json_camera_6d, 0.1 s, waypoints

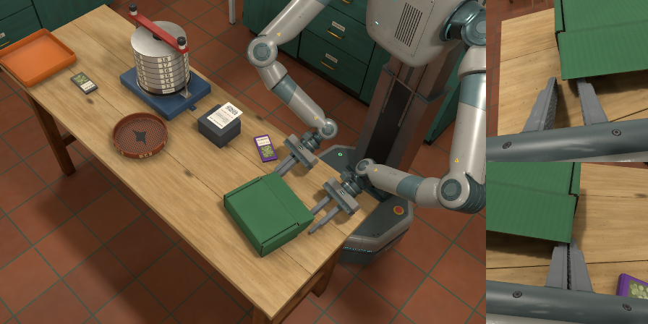R 98 61 1701, -72 68 12, -56 -68 47, 2. L 217 207 1598, -73 68 12, -56 -68 48, 30. Base. Camera 1420, 2 -59 -80
{"right": {"position": [0.098, 0.061, 1.701], "rotation": [-0.401, -0.275, -0.874, -0.563, -0.678, 0.472], "gripper": 0.002}, "left": {"position": [0.217, 0.207, 1.598], "rotation": [-0.402, -0.280, -0.872, -0.556, -0.682, 0.476], "gripper": 0.030}, "base": [0.000, 0.000, 0.000]}

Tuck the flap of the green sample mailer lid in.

{"right": {"position": [0.098, 0.063, 1.702], "rotation": [-0.416, -0.260, -0.872, -0.561, -0.680, 0.471], "gripper": 0.000}, "left": {"position": [0.217, 0.207, 1.598], "rotation": [-0.409, -0.274, -0.870, -0.555, -0.682, 0.476], "gripper": 0.033}, "base": [0.000, 0.001, 0.000]}
